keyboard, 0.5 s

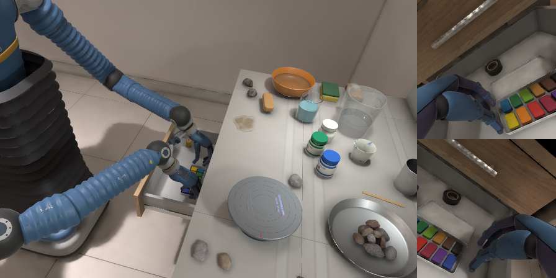R -22 937 718, 2 99 16, 94 3 -35, 29, tips 15 20 144, 23 64 142, 6 64 142, -10 65 137. L 21 973 903, -4 99 -15, -100 -3 7, 29, tips 13 -20 145, 24 -64 143, 6 -64 142, -10 -65 137. Camera 1011, 4 68 73, 100 -6 0

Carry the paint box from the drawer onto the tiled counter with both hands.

R> a1 f51 w5 e1 x1 L> d1 f23 w2 e1 thumb 1 1 0
